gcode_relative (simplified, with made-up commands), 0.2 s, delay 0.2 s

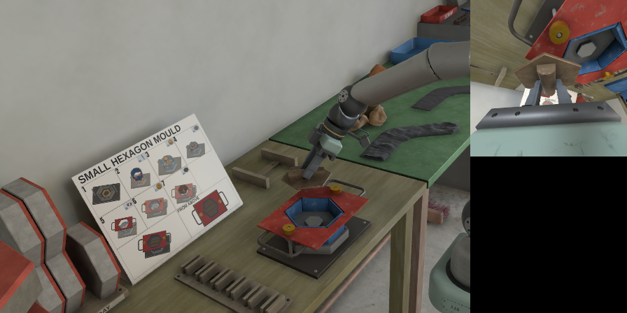R 127 -438 950, 39 -41 -82, 73 69 0, 29. Base. Camera 1127 289 1660, -63 -62 -46, -65 75 -11

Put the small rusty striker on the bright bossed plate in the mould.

G91 G1 X11.2 Y10.7 Z2.2 A-0.1 B0.1 C8.5 S19.0
